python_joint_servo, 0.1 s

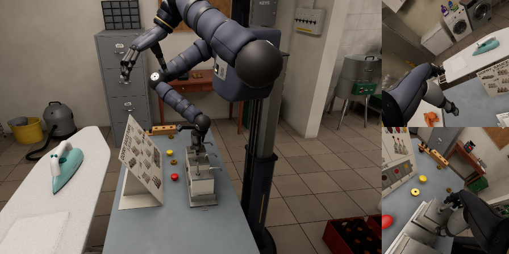R joints 64 -1 -127 107 75 -97 -142, 213 -72 133, -1 -1 -100, -11 -99 1, 69, tips 15 5 124, 21 88 126, 4 89 126, -12 89 121, -27 89 109. L joints 111 60 -73 125 85 -97 64, 442 219 611, 0 0 -100, -100 0 0, 96, tips 15 12 123, 21 -106 124, 4 -106 125, -13 -107 122, -28 -104 102. Torso joints 934. Base. Camera 499 959 807, -22 -86 -46, -97 26 -2
right.servo_j([1.113, -0.015, -2.220, 1.874, 1.312, -1.687, -2.482])
right.gripper.move(0.069)
right.move_thumb(0.015, 0.005, 0.124)
right.move_index(0.021, 0.088, 0.126)
right.move_middle(0.004, 0.089, 0.126)
right.move_ring(-0.012, 0.089, 0.121)
right.move_little(-0.027, 0.089, 0.109)
left.servo_j([1.938, 1.047, -1.273, 2.190, 1.490, -1.696, 1.118])
left.gripper.move(0.096)
left.move_thumb(0.015, 0.012, 0.123)
left.move_index(0.021, -0.106, 0.124)
left.move_middle(0.004, -0.106, 0.125)
left.move_ring(-0.013, -0.107, 0.122)
left.move_little(-0.028, -0.104, 0.102)
torso.move(0.934)
base.move(0.000, 0.000, 0.000)

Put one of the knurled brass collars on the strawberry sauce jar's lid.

right.servo_j([1.127, -0.011, -2.207, 1.898, 1.326, -1.699, -2.471])
right.move_little(-0.028, 0.091, 0.109)
